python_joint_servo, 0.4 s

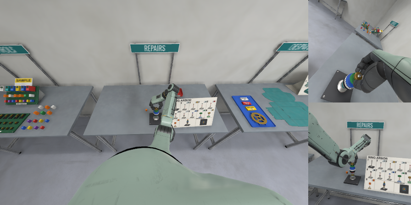R joints 33 35 69 38 -106 -89, 617 -212 194, 0 0 -100, 42 91 0, 25, tips 19 32 149, 31 75 150, 8 77 149, -13 49 80. Torso joints 839. Base. Head -18 51. Camera 103 -24 954, 60 -20 -78, -31 -95 0
arm.servo_j([0.583, 0.606, 1.199, 0.668, -1.854, -1.546])
arm.gripper.move(0.025)
arm.move_thumb(0.019, 0.032, 0.149)
arm.move_index(0.031, 0.075, 0.150)
arm.move_middle(0.008, 0.077, 0.149)
arm.move_ring(-0.013, 0.049, 0.080)
torso.move(0.839)
base.move(0.000, 0.000, 0.000)
head.move(-0.317, 0.890)

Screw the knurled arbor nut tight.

arm.servo_j([0.584, 0.416, 1.521, 0.575, -1.623, -1.015])
arm.gripper.move(0.007)
arm.move_thumb(0.020, 0.045, 0.146)
arm.move_index(0.030, 0.069, 0.148)
arm.move_middle(0.008, 0.072, 0.148)
arm.move_ring(-0.013, 0.049, 0.076)
